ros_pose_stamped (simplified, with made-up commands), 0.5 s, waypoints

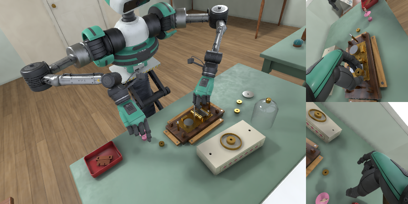R 517 -270 149, 0 0 -100, 100 0 0, 54, tips 15 0 125, 15 94 125, 6 43 74, -10 40 66, -22 39 60. L 493 57 65, 1 1 -100, -34 94 1, 17, tips 15 -29 124, 24 -61 126, 6 -61 124, -10 -40 59, -21 -40 54. Base. Camera 966 -426 674, -68 35 -64, 56 81 -16
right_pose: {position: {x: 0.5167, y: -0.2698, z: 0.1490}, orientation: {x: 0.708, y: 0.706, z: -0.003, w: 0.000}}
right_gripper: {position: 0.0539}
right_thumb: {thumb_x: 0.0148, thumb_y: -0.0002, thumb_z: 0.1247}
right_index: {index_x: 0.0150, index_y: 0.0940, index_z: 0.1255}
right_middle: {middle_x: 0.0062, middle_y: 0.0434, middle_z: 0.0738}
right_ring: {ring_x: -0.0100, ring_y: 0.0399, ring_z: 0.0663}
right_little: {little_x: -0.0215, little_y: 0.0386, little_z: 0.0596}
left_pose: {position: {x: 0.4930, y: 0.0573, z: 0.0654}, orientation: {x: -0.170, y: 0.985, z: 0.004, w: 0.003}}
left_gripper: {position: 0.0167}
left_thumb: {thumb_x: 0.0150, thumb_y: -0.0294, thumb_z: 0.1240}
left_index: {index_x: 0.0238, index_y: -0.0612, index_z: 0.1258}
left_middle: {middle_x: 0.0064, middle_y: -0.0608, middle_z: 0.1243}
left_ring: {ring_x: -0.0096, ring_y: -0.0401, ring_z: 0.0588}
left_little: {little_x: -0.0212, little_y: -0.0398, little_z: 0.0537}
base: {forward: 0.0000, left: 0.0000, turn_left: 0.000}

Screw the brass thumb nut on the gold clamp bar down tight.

right_pose: {position: {x: 0.5168, y: -0.2697, z: 0.1488}, orientation: {x: 0.708, y: 0.706, z: -0.003, w: 0.000}}
right_gripper: {position: 0.0543}
right_thumb: {thumb_x: 0.0149, thumb_y: -0.0002, thumb_z: 0.1247}
right_index: {index_x: 0.0150, index_y: 0.0942, index_z: 0.1255}
right_middle: {middle_x: 0.0062, middle_y: 0.0438, middle_z: 0.0731}
right_ring: {ring_x: -0.0100, ring_y: 0.0399, ring_z: 0.0657}
right_little: {little_x: -0.0211, little_y: 0.0391, little_z: 0.0593}
left_pose: {position: {x: 0.4922, y: 0.0565, z: 0.0661}, orientation: {x: 0.306, y: 0.952, z: 0.002, w: 0.001}}
left_gripper: {position: 0.0017}
left_thumb: {thumb_x: 0.0166, thumb_y: -0.0443, thumb_z: 0.1193}
left_index: {index_x: 0.0219, index_y: -0.0503, index_z: 0.1224}
left_middle: {middle_x: 0.0061, middle_y: -0.0545, middle_z: 0.1215}
left_ring: {ring_x: -0.0106, ring_y: -0.0416, ring_z: 0.0568}
left_little: {little_x: -0.0214, little_y: -0.0414, little_z: 0.0509}
